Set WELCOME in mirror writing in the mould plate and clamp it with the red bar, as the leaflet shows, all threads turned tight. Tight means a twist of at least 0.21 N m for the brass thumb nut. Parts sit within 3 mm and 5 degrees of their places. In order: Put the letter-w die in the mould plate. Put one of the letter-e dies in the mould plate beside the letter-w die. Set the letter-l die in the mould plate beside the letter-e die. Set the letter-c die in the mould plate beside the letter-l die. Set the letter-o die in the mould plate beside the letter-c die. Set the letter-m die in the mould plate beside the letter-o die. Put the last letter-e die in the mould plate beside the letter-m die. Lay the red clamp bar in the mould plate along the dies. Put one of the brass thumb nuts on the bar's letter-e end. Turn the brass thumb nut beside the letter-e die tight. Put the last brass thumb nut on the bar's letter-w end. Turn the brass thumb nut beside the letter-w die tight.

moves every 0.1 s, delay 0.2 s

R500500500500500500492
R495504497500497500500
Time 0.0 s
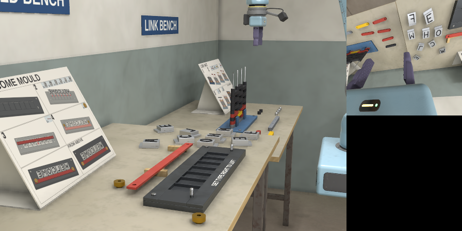C511 R574515644500600500465500406072e620441581

R487510493500491500500
R475518488500484500500
R465526483500477500500
R458532479500473500500
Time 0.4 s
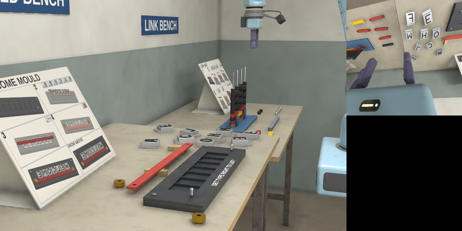C511 R568519642500600500478500402064e618442582

R454534477500470500500
R451536475500468500500
R452535476500469501500
R452535476500469501500
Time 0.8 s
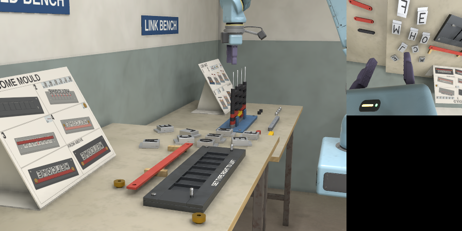C511 R551532633501600500516499401064e609445585

R451536475501468501500
R451536475501469501500
R452536475500468500500
R452535477500469500500
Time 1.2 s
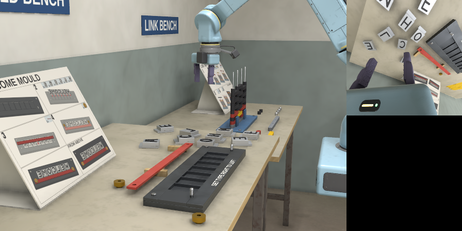C511 R528549622500600500564500423064e590455591

R451536476500468501500
R453536476500469501500
R453538477500470501500
R460535481500475500500
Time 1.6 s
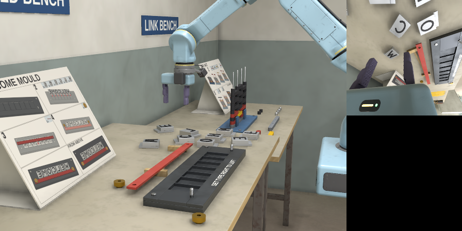C511 R510562613500600500590500456064e578465594

R471529486500481500500
R482522491500488501500
R491516496500495501500
R498507500
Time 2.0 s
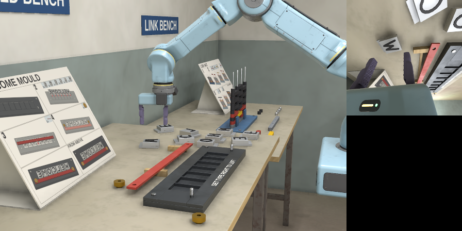C511 R493578605501600500599499490064e561483595

hold
hold
hold
hold
R500509502500499500500
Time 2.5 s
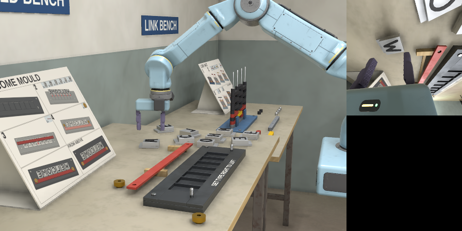C511 R493580605500600500600500491064e561484596

R499517503
R498520503500499500500
R499517502
R500515501
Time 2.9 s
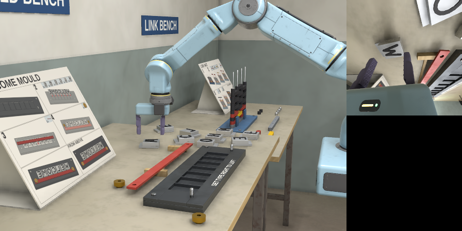C511 R493584606500600500600500492064e560486596

R500515500
R500509499
hold
hold
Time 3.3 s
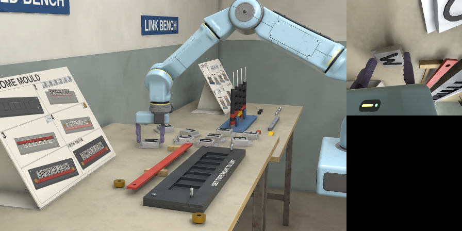C511 R493591606500600500600500492064e557490597

R500500500500500500477
hold
hold
hold
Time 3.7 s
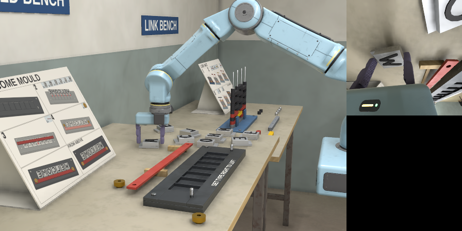C511 R493591606500600500600500492061e557490597

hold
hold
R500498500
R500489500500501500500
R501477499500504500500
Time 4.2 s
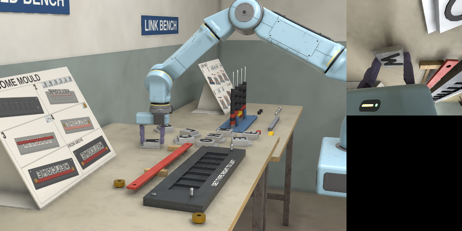C511 R493591606500600500600500492051e557490597

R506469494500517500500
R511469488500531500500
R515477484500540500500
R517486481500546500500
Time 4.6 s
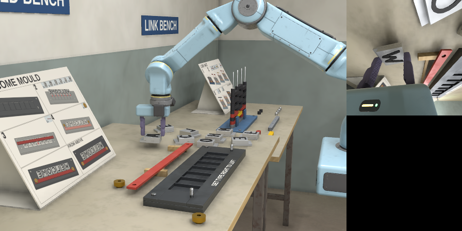C511 R494581605500600500597500474052e561482593

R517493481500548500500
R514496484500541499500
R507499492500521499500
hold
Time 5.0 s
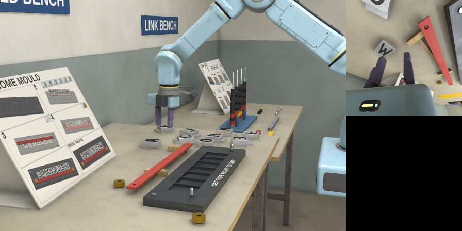C511 R500575598499600500565501424041e564474585

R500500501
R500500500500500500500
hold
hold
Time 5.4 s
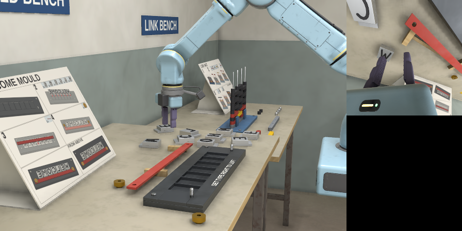C511 R502575596500600500550500413041e565473582

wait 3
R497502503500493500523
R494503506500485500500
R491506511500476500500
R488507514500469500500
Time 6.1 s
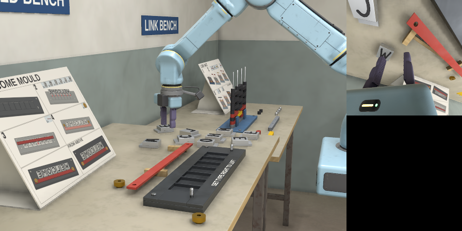C511 R501576596500600500556500417045e564473582

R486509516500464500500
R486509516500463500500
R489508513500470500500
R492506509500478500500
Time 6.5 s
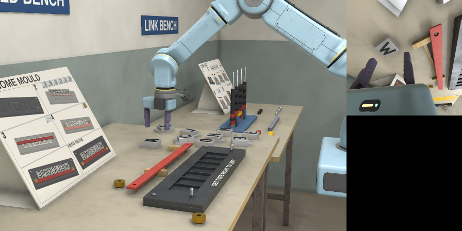C511 R496579602500600500588500452064e562479590

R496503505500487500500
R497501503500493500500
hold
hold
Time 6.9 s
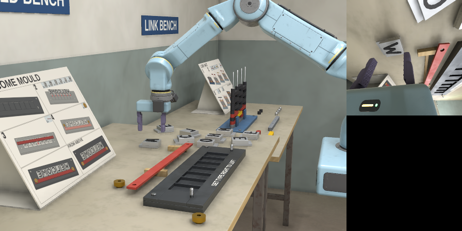C511 R493581606500600500598500479064e560484595

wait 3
R500508500
R500515500
R499517500
R499515499
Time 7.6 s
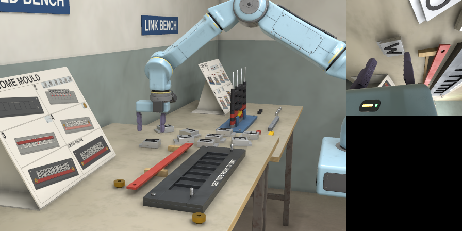C511 R493583606500600500598500480064e559486596

R500514499
R500513500
R500508500
hold
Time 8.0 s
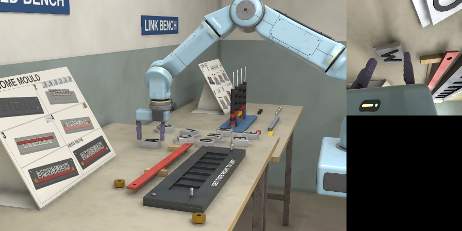C511 R493589606500600500598500480064e558489596

hold
hold
R500500501500501500477
hold
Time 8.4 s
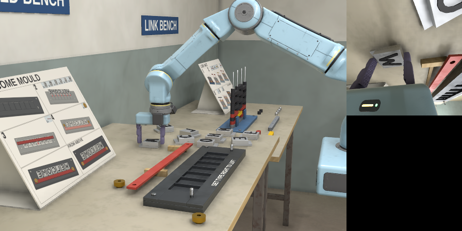C511 R493591606500600500598500480064e557490596

R500500500
hold
hold
hold
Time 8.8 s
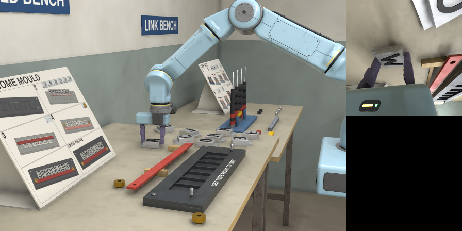C511 R493591606500600500598500479052e557490597

R500494500
R501483499
R504473496500509501500
R508469491500523501500
R512471487500535500500
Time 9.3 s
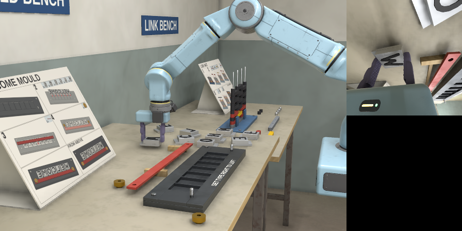C511 R493588606500600500598500479051e558488596

R515479483500542500500
R517489482500545500500
R518494481499547500500
R517496481499548500500
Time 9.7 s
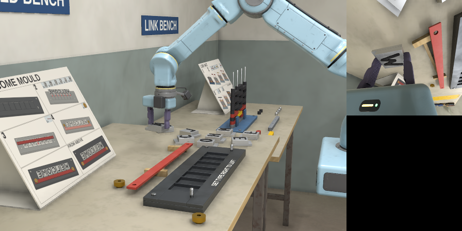C511 R499576600500600500572500430051e564475586

R517497482500547499500
R517499482500546499500
R517499481500547500500
R517498481500547500500
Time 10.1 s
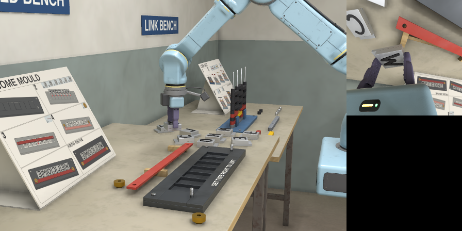C511 R506575592500600500509500400051e566469575

R516498482500546499500e505492469
R517499482500547499500e506494468
R517499481500547500500e507494469
R517499482500546500500
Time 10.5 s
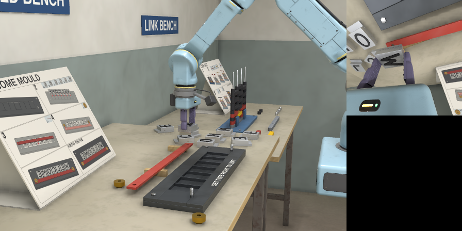C511 R512574584500600500449500414051e568466565

R517499482500547500500
R517501482500546500500
R516502482499546499500
R514505484499540499500
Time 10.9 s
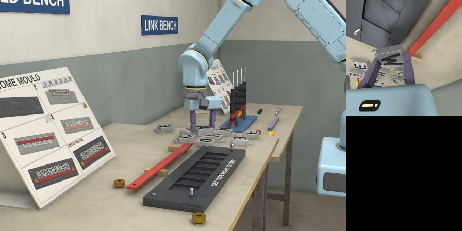C511 R521574575499600500403499477051e572463549

R511507488500531500500
R508508492500520500500
R504507497
R501506500500502499500
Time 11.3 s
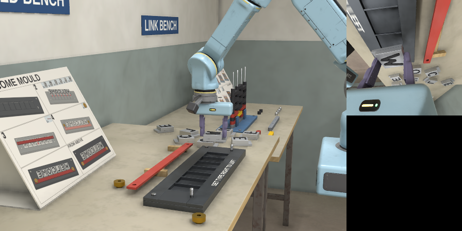C511 R526576569500600500404500528051e573464542

hold
R500500500500500500500
R500499500
hold
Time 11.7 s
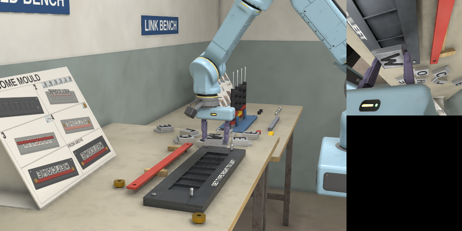C511 R527579569500600500406500535051e572465540

hold
R499507500
R498514500
R497517500
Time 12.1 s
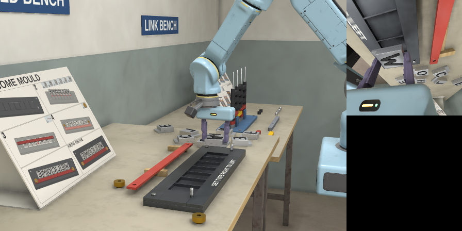C511 R527580569500600500406500535051e571466540

R499516500
R500513500
R500509500
R500505500
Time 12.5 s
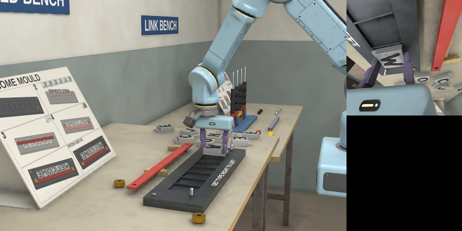C511 R526586569500600500406500535051e568469541

hold
R500500500
hold
R500500500500500500513
hold
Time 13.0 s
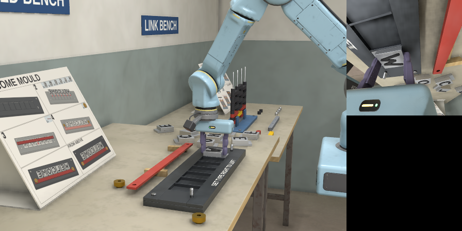C511 R526588569500600500406500535051e566471541

hold
hold
hold
R499500500
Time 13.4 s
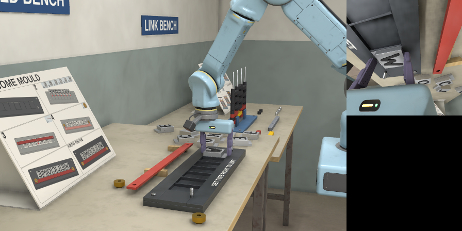C511 R526588569500600500406500535064e566471541

R498498500
R498488502
R498478506500499500500
R492474520500495500500
R484476536500491500500
